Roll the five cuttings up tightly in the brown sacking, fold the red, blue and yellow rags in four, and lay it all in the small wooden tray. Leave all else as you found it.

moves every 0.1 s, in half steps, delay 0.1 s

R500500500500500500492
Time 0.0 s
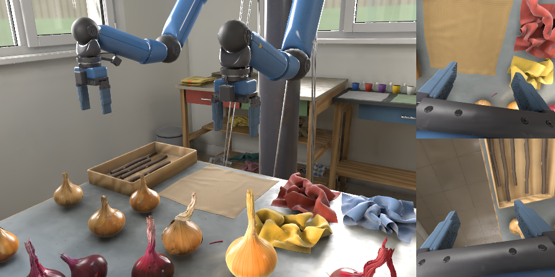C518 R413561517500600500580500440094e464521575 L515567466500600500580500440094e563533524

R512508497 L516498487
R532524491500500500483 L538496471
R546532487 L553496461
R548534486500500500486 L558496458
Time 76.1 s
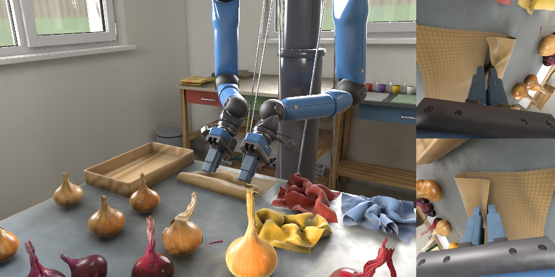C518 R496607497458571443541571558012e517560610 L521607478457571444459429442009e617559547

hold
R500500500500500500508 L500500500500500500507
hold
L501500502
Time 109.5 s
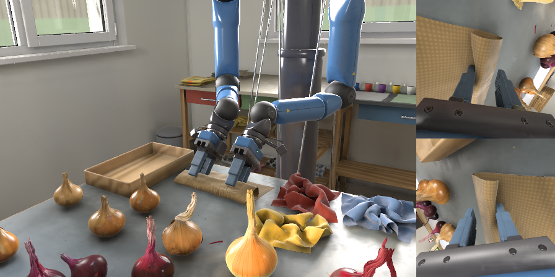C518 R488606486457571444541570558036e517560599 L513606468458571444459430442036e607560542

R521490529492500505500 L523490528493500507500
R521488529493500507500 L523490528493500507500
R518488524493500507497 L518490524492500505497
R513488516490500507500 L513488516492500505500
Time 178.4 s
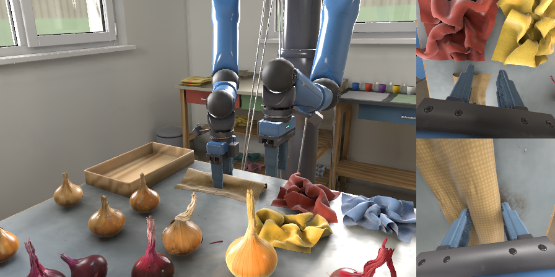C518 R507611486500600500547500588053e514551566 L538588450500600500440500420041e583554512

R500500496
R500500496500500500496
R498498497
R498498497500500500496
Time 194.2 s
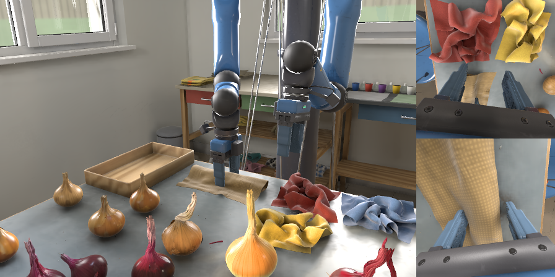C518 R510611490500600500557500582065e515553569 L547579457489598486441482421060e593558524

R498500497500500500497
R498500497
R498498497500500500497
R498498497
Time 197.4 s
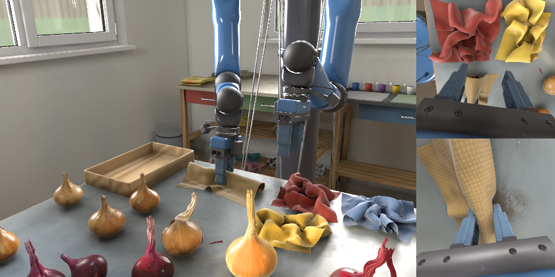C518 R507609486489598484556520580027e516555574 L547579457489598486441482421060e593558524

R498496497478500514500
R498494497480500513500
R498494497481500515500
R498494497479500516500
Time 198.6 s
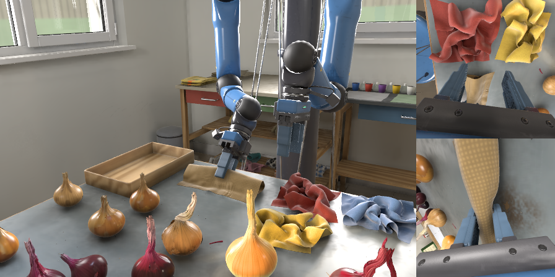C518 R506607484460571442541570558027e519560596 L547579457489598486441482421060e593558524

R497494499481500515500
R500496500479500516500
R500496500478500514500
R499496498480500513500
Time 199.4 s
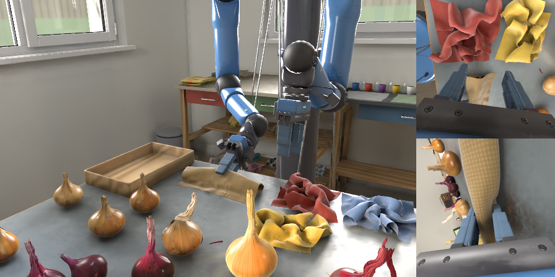C518 R506605483448541426524591534027e518560602 L547579457489598486441482421060e593558524

hold
hold
R499500498508500495503
R498500497518500488506
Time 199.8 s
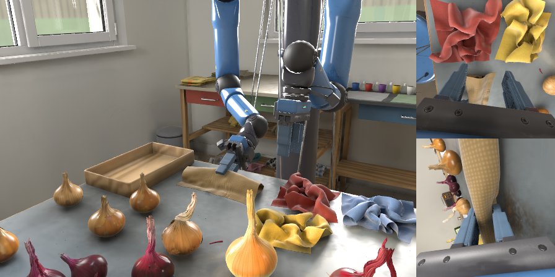C518 R506605483448542426524591535027e518560602 L547579457489598486441482421060e593558524

R497500495522500483500
R497502495522500483509
R497502495522500486500
R497500495522500486503
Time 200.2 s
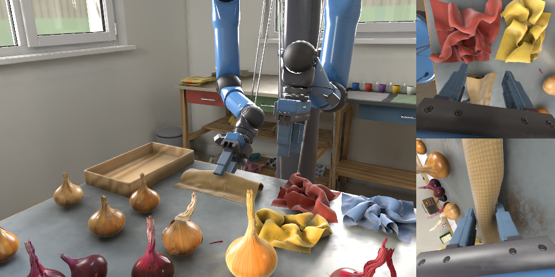C518 R505606482454559434534580549036e518560600 L547579457489598486441482421060e593558524

R498502497522500483500
R497502495522500483503
R497504495521500484500
R497504495521500484503
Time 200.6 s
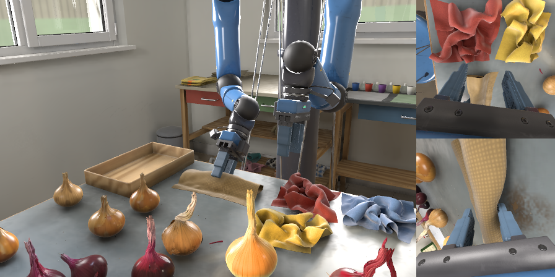C518 R504606481462575446543566561042e519560594 L547579457489598486441482421060e593558524

R496504498524500485500
R496504498524500485500
R498504497521500484500
R498504497521500484500
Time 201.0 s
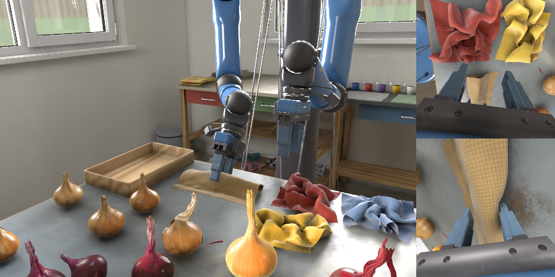C518 R503607480472587460550549572045e518558585 L547579457489598486441482421060e593558524

R499504498524500485500
R499506498524500485500
R499506498521502484500
R500506500521502484500
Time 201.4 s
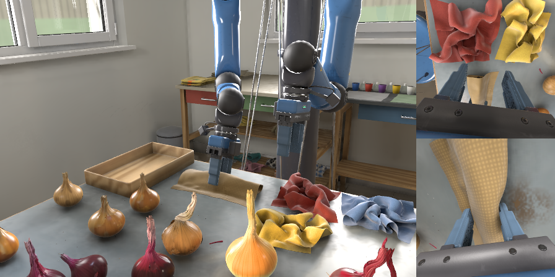C518 R503609480483595476555530578045e516555575 L547579457489598486441482421060e593558524

R498506501521500484500
R500506500521500484500
R500506500524500485500
R500504500522500486500
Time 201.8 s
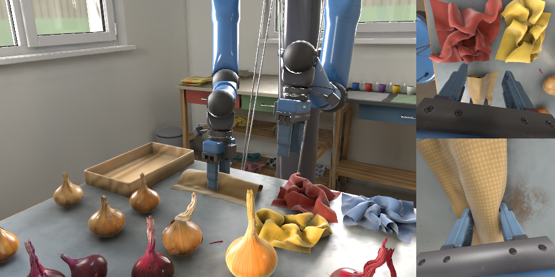C518 R503610480495600492557510581045e514551566 L547579457489598486441482421060e593558524

R500502500511500491500
R500500500503500498500
hold
hold
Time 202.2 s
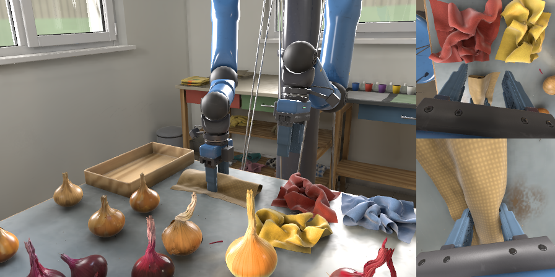C518 R503611480500600500558500582045e512548559 L547579457489598486441482421060e593558524

hold
hold
R501500502500500500497
hold
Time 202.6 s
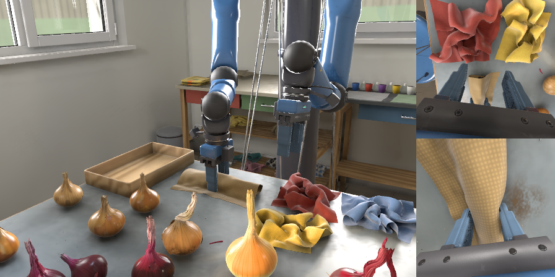C518 R503611480500600500558500582045e512548559 L547579457489598486441482421060e593558524

R502500503
hold
R502500503
R502498503500500500497
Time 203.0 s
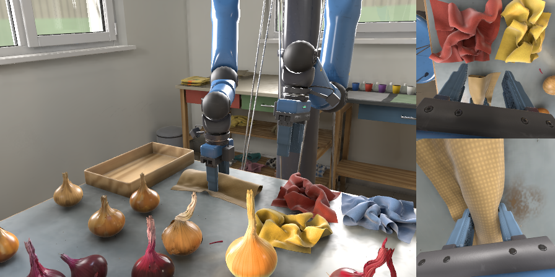C518 R504611481500600500558500582042e512548560 L547579457489598486441482421060e593558524

hold
R502500503500500500497
hold
R502500503500500500497
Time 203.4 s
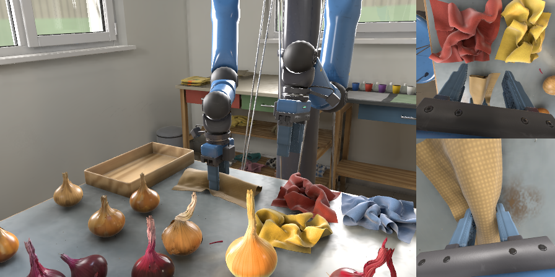C518 R504611481500600500558500582036e513549560 L547579457489598486441482421060e593558524

R502500503
R502500503500500500497
R502500503
R502500503500500500497
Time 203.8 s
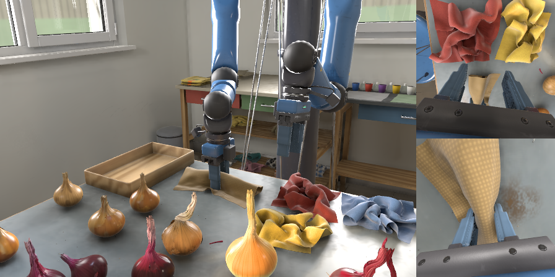C518 R504611482500600500558500582030e513549561 L547579457489598486441482421060e593558524

hold
R502500503500500500497
hold
R501502502502500499497
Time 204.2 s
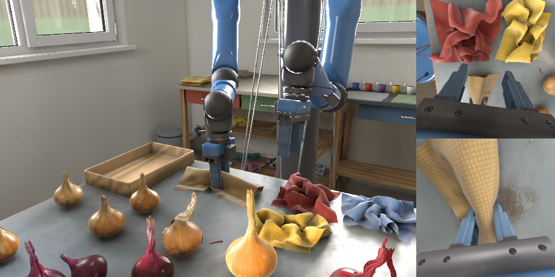C518 R505610482500600500558501582029e513549562 L547579457489598486441482421060e593558524

R500502500
hold
hold
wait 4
R500500500
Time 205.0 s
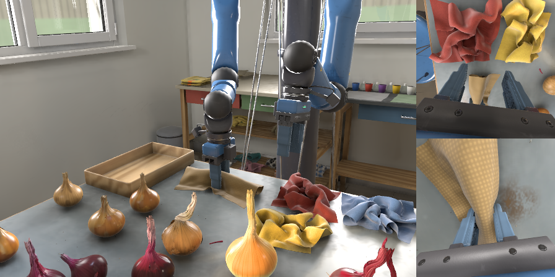C518 R505610482500600500558500582028e513549561 L547579457489598486441482421060e593558524

R501498502
R501496502500500500497
R501494502500500500497
R500494500
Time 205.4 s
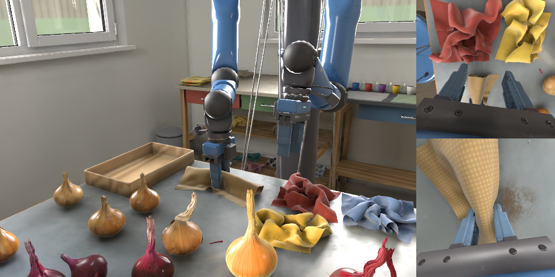C518 R505610483500600500558500582028e513549562 L547579457489598486441482421060e593558524

R500492500
R501492502499500498497
R501492502
R501492502
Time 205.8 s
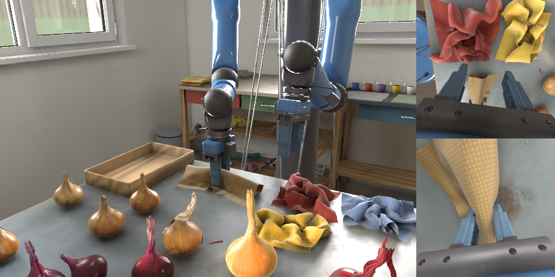C518 R505609483501600500558500582028e513550562 L547579457489598486441482421060e593558524

R504492502
R505492504
R502490503
R502488503
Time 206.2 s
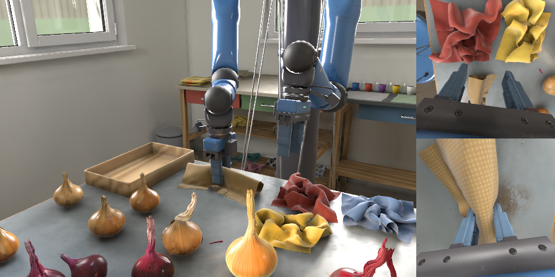C518 R506607483501600500558500582028e513550563 L547579457489598486441482421060e593558524

R503488505
R504490507
R504490507
R504488507
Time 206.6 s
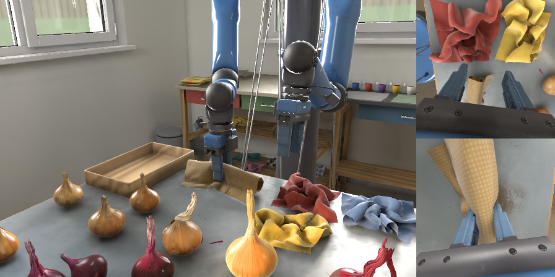C518 R506605484501600500558500582028e513550564 L547579457489598486441482421060e593558524

R504488507
R504492502
hold
R500498500
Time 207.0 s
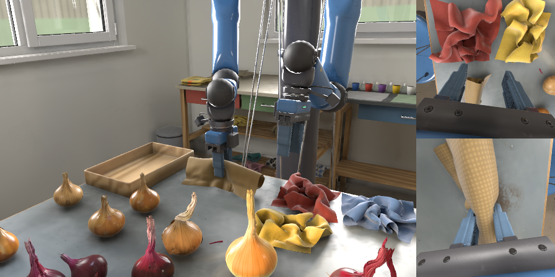C518 R507603485501600500558500582028e514551565 L547579457489598486441482421060e593558524

hold
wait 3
R504508507
R510516512
R511518514
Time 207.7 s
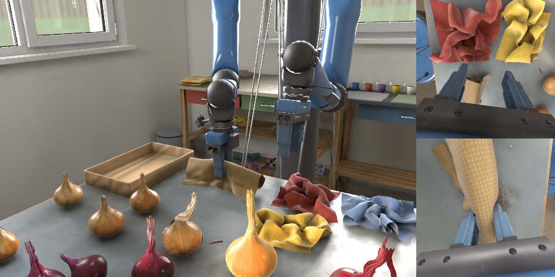C518 R508604486501600500558499582028e514551565 L547579457489598486441482421060e593558524

R510516512498500501497
R507514510
R505512508500500500500
R505510508502500499497
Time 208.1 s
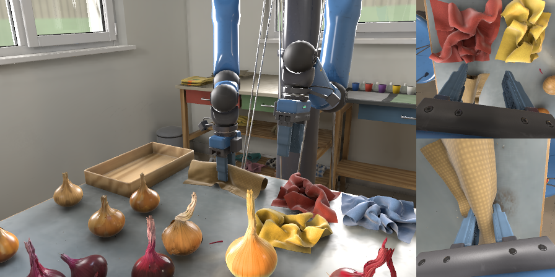C518 R510608489500600499558500582027e515553568 L547579457489598486441482421060e593558524

R507508507
R506506506
R504506507
R503506505
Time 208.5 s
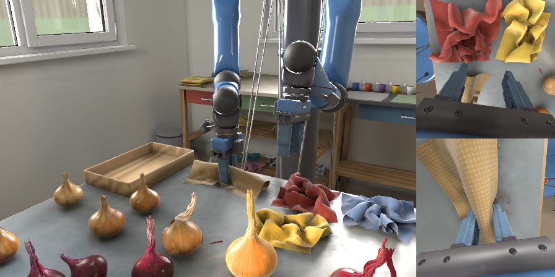C518 R511610490500600500558500582027e515553570 L547579457489598486441482421060e593558524

R503506505
hold
hold
hold
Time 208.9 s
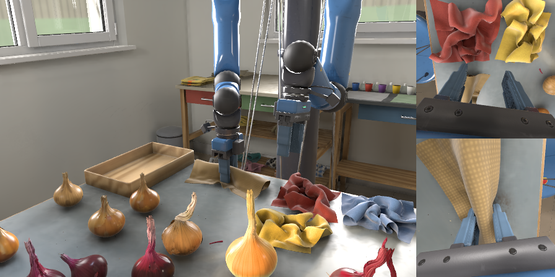C518 R511610490500600500558500582027e515553570 L547579457489598486441482421060e593558524

R502504503500500500510 L498502501502500499497
R504504507500500500511 L497504502
R504504507 L495506503502500499500
R504504507502500499516 L496506505503500498495
R503502505 L494508506
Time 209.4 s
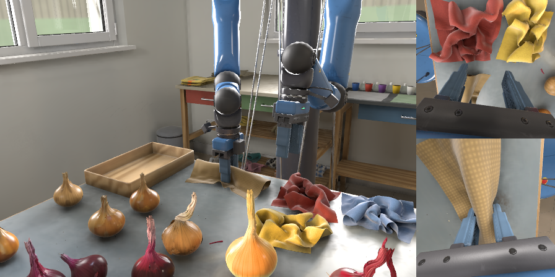C518 R512610491500600499558500582029e516554571 L546580457490599487441484421057e592558523

R502498503 L490510507503500498496
R501490502 L489512509505500497500
R500482500 L489512509506500494496
R499474498502500499500 L485516510506500494500
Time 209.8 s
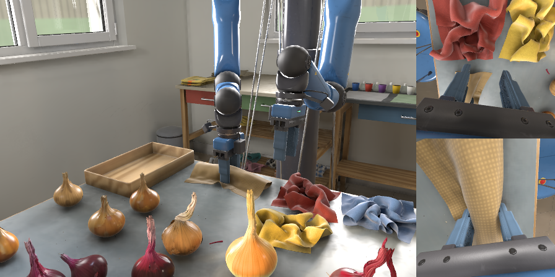C518 R512610492501600500558500582043e516554572 L544582459492599490440487421051e591558523

R500466500 L482520512507500496496
R500462500502500499500 L480522513507500496500
R500464500503500498500 L480520513507500496497
R498472501 L479518516508500495500
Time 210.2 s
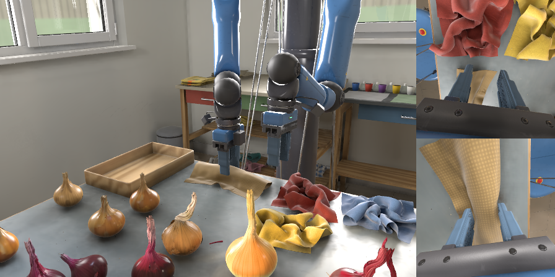C518 R512603492501600501558498582043e516554570 L541587461497600495440494420043e589557522

R498480501502500499497 L479520516508500495496
R496490500503498498500 L478520514507500496500
R491496501507498496493 L478518514507498496496
R482500505508500495500 L476516515508496495500
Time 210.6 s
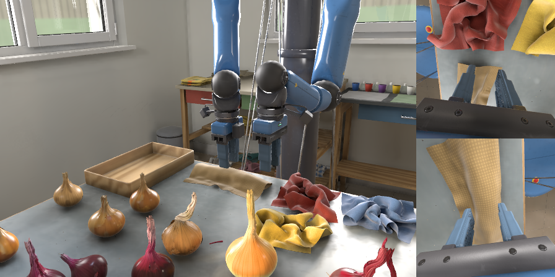C518 R512598492503600503557496582043e515553569 L536591464501600501440501420036e586557521

R474502507507500496496 L475518516508498495496
R465500508507498496500 L475516516507498496500
R458500508507498496496 L475516516507498496496
R454502510507500496500 L475516516508498495500
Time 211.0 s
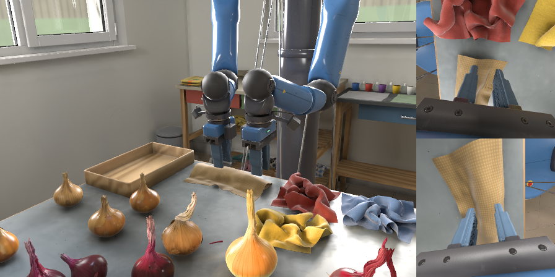C518 R506598493506599509556489582032e512552566 L530595468505600507442508419028e582555519

R451502513507500496496 L474514519508496495496
R444502512507498496500 L474512519508496495500
R445502511505498497500 L475510516508498495500
R467500507503500498500 L483506511
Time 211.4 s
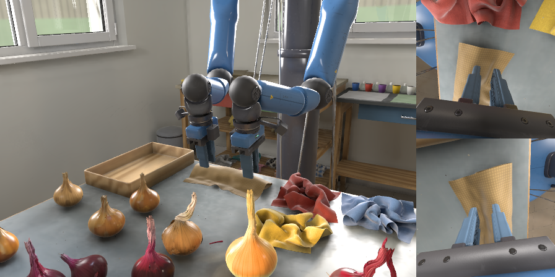C518 R495599496510598514555483582024e508550564 L525599472509599514444516419020e578554517

hold
hold
hold
hold
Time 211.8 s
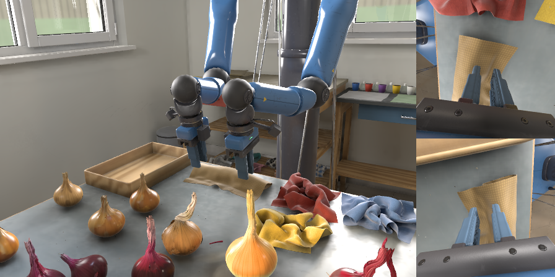C518 R490599496511598516555481581024e506550564 L522599473510598516445519419020e576553516

R497508495500502500497 L495506496501502497497
R492516488502504499494 L493512493501502497496
R491518487 L492516491502502499500
R492518488502502499493 L492518491502504499500
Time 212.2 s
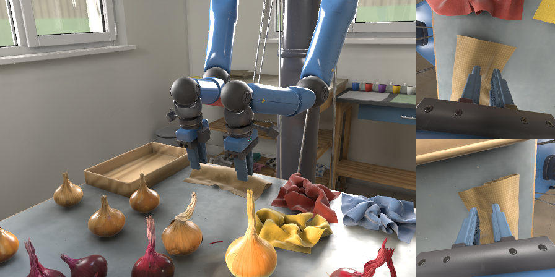C518 R490601495512598516556480580023e505549562 L522601472511598516444520419020e575552515

R496516491502504499497 L492516491
R496514491500504500496 L494514494500504500496
R497514495500504500500 L496514498502504499500
R498514497 L496514498
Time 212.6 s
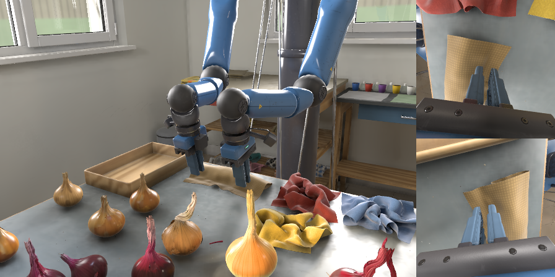C518 R489605493513598517558479579012e504547559 L520605470513598517442521421012e573551513

R499514498502502499500 L497514499500502500500
R500514500 L500514500
R500512500 L500512500502500499500
R501512502502500499500 L500512500
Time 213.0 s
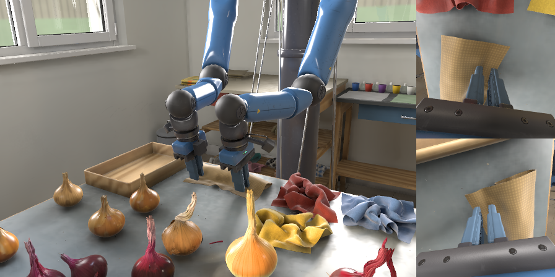C518 R488608492513597518559478578012e503546558 L519608470513598517441522422012e572550513

R500510500 L500510500502500499500
R500510500 L501512502
R501512502502500499500 L501512502502500499500
R502512503 L501510502
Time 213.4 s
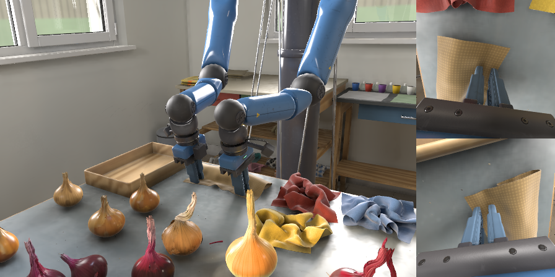C518 R488610492514597518559477578012e503546557 L519610470514597519441523422012e571550512

R501514502 L501512502
hold
hold
R502512503499500498505 L501512502502500499504
